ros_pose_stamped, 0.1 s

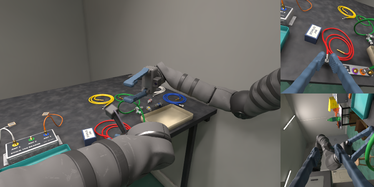R 508 -230 192, -1 100 1, 3 1 -100, 38. L 520 -159 44, 71 -44 -54, -45 -88 14, 11. Camera 234 183 396, 46 -80 -39, -86 -50 1
right_pose: {position: {x: 0.5077, y: -0.2303, z: 0.1921}, orientation: {x: -0.703, y: -0.017, z: -0.007, w: 0.711}}
right_gripper: {position: 0.0377}
left_pose: {position: {x: 0.5204, y: -0.1590, z: 0.0435}, orientation: {x: 0.862, y: -0.172, z: 0.446, w: 0.168}}
left_gripper: {position: 0.0108}

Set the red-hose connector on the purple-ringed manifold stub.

right_pose: {position: {x: 0.5076, y: -0.2302, z: 0.1921}, orientation: {x: -0.704, y: -0.016, z: -0.007, w: 0.710}}
left_pose: {position: {x: 0.5211, y: -0.1590, z: 0.0614}, orientation: {x: 0.861, y: -0.151, z: 0.412, w: 0.255}}
left_gripper: {position: 0.0000}
